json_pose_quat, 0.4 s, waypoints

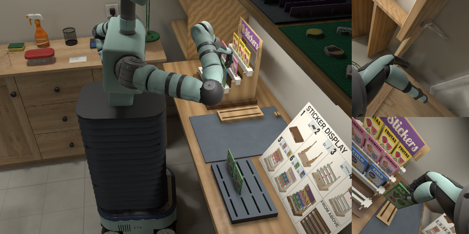R 437 -75 1109, 6 2 -100, 99 16 7, 1, tips 13 32 105, 18 46 106, 4 45 105. L 66 376 729, 47 33 -82, -67 -47 -57, 81, tips 13 10 103, 18 -89 104, 3 -90 105. Base. Camera 172 -1349 1844, 4 79 -62, 100 -5 -1
{"right": {"position": [0.437, -0.075, 1.109], "rotation": [0.019, 0.648, 0.761, 0.027], "gripper": 0.001, "thumb": [0.013, 0.032, 0.105], "index": [0.018, 0.046, 0.106], "middle": [0.004, 0.045, 0.105]}, "left": {"position": [0.066, 0.376, 0.729], "rotation": [0.265, -0.848, 0.438, -0.138], "gripper": 0.081, "thumb": [0.013, 0.010, 0.103], "index": [0.018, -0.089, 0.104], "middle": [0.003, -0.090, 0.105]}, "base": [0.000, 0.000, 0.000]}

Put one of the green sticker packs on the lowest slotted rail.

{"right": {"position": [0.413, 0.075, 1.078], "rotation": [0.019, 0.642, 0.766, 0.030], "gripper": 0.000, "thumb": [0.012, 0.036, 0.104], "index": [0.017, 0.043, 0.105], "middle": [0.004, 0.043, 0.105]}, "left": {"rotation": [0.266, -0.847, 0.438, -0.139]}}
